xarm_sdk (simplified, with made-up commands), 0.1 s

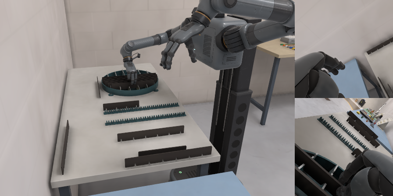R 420 -355 72, 2 6 -100, 3 100 6, 0, tips 17 40 123, 24 55 125, 6 54 125, -13 42 56. L 470 415 454, 0 1 -100, -100 -9 -1, 96, tips 17 13 122, 29 -106 123, 6 -107 125, -18 -107 121. Base. Camera 850 1177 725, -29 -85 -44, -94 33 0
right.set_servo_cartesian([420.3, -355.4, 71.7, 176.7, 1.0, 178.1])
right.set_gripper_position(0)
right.move_thumb(16.7, 40.2, 123.3)
right.move_index(24.2, 55.4, 124.6)
right.move_middle(5.6, 53.9, 124.8)
right.move_ring(-13.5, 42.1, 56.3)
left.set_servo_cartesian([469.6, 415.0, 453.9, -179.7, 0.3, -85.0])
left.set_gripper_position(850)
left.move_thumb(16.9, 12.6, 122.0)
left.move_index(29.1, -106.0, 123.5)
left.move_middle(5.6, -106.9, 124.6)
left.move_ring(-18.0, -107.0, 121.0)
base.move(0.0, 0.0, 0.0)

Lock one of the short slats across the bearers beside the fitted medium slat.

right.set_servo_cartesian([419.4, -355.2, 68.7, 176.8, 1.1, 178.1])
right.move_thumb(20.8, 67.3, 110.7)
right.move_index(23.2, 41.4, 118.7)
right.move_middle(5.6, 40.6, 117.7)
right.move_ring(-13.4, 42.2, 56.2)
left.set_servo_cartesian([469.3, 415.4, 453.9, -179.7, 0.3, -85.0])
